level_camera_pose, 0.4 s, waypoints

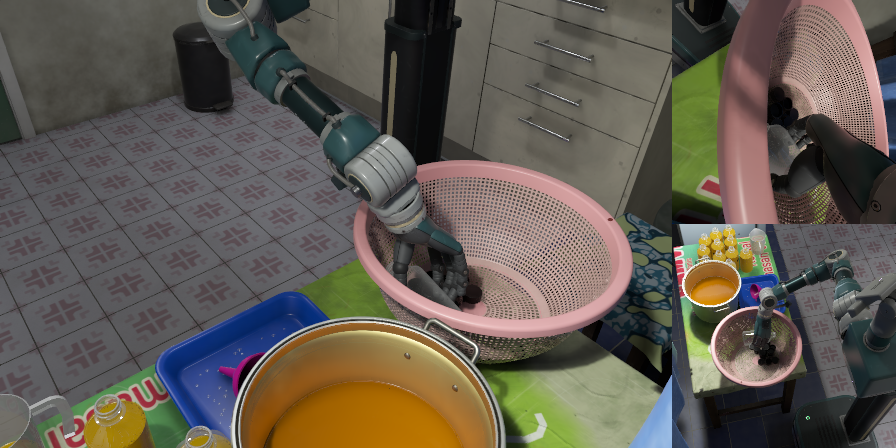R 125 608 628, -3 92 -39, 79 26 55, 59, tips 16 15 124, 20 91 127, 4 87 126, -12 86 122, -28 88 109. Camera 670, 0 60 80, 100 0 0
R531652407497592461579526555059t500500500i500500500m500500500r500500500l500500500

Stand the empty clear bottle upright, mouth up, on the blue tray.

R533644409500594466586517547044t498510499m501489499
